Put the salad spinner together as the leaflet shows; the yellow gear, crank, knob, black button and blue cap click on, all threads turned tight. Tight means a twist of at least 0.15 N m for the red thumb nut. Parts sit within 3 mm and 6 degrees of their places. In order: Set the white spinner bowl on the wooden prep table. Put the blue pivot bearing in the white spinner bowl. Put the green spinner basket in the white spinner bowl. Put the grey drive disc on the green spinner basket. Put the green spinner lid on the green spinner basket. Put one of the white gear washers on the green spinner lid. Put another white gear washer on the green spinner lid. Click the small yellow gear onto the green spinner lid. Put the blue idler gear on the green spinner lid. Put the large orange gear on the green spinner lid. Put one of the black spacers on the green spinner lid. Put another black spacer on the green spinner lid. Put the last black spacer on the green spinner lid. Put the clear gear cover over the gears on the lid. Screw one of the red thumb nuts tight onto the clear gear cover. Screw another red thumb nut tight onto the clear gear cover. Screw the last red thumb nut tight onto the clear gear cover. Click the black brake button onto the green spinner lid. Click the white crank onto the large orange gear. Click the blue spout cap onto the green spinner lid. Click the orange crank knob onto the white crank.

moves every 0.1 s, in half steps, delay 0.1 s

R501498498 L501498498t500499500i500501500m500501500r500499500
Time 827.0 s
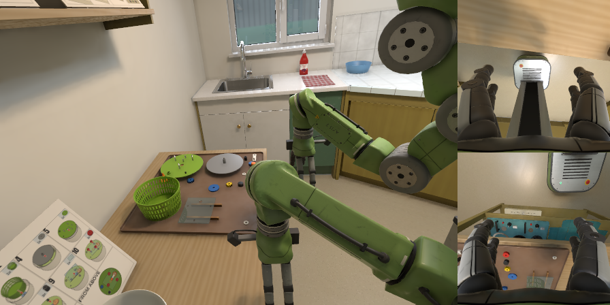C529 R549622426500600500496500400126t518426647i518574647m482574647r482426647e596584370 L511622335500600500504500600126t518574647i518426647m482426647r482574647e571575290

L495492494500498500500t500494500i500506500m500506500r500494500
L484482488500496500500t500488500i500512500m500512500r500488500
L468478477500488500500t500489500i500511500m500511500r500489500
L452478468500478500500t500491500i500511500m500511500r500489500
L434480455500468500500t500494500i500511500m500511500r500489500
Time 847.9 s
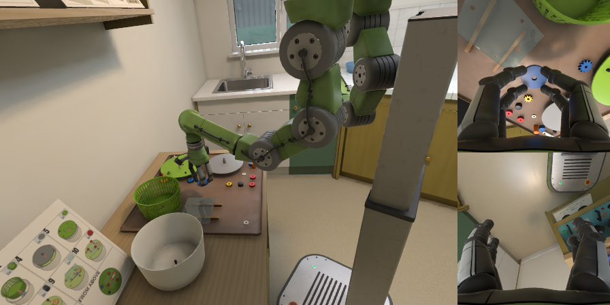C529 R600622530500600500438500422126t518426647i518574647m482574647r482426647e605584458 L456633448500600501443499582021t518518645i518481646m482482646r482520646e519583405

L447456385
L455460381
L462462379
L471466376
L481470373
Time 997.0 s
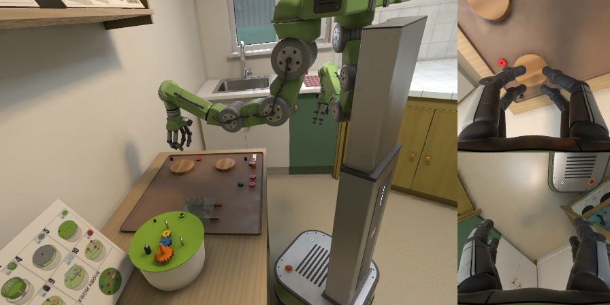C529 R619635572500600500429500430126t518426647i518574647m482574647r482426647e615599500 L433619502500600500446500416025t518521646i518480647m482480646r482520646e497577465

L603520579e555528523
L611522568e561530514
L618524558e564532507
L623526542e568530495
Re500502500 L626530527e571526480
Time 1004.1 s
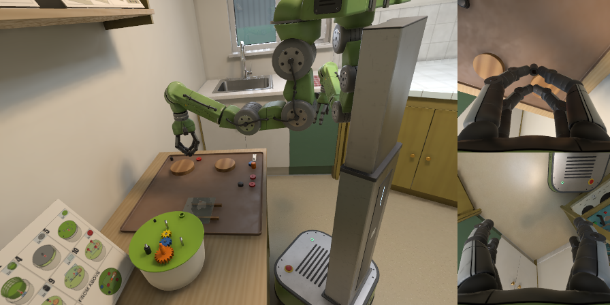C529 R619635572500600500429500430126t518426647i518574647m482574647r482426647e615599500 L441617480500600501403500477009t518513646i518487646m482493646r482505646e510577454

L464484378499534502500
L474486375497534500500
L482488374497534500500
Re500502500 L490488374499534502500e500472458
Re500504500 L495488373500532500500e500472458
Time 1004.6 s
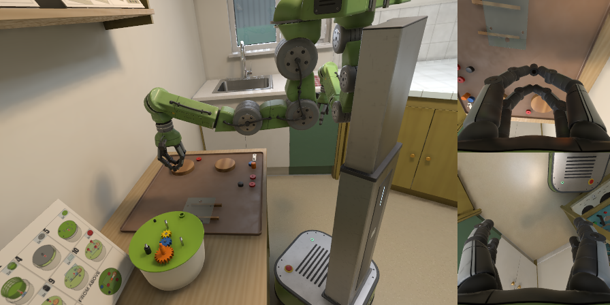C529 R619635572500600500429500430126t518426647i518574647m482574647r482426647e615599500 L433614448500600501400500508009t518513646i518487646m482493646r482505646e508571443

L504488372498532499500e500482458
L511488372497534500500e500494458
L517490374499534502500e505496459
L526490375499534502500e508498459
L534492377497534500500e509498460
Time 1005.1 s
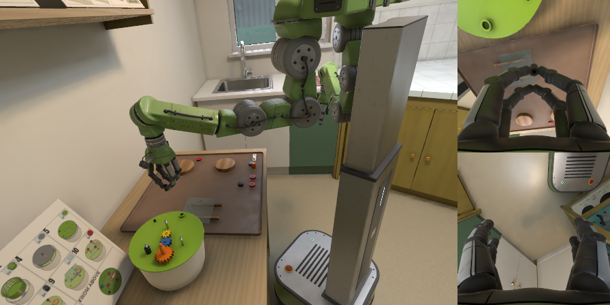C529 R619635572500600500429500430126t518426647i518574647m482574647r482426647e615600500 L435612415500600501407500537009t518513646i518487646m482493646r482505646e508567432

L540492379497534500500e511500461
L549494380498532499500e514498461
L554494384498530499500e515500462
L556496395498522499500
L555498409500512500500
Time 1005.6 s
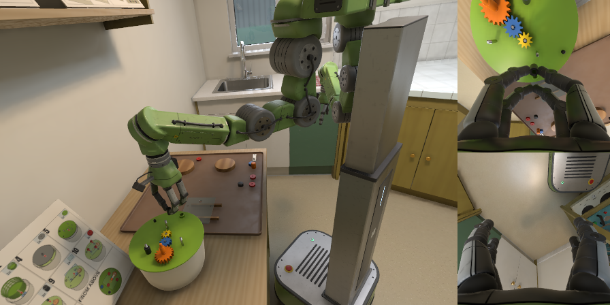C529 R619635572500600500429500430126t518426647i518574647m482574647r482426647e615600500 L447610384500600501421500561009t518513646i518487646m482493646r482505646e512567421

L549498429499506502500
L539500446497502500500
L527502465
L517504480
L507502493
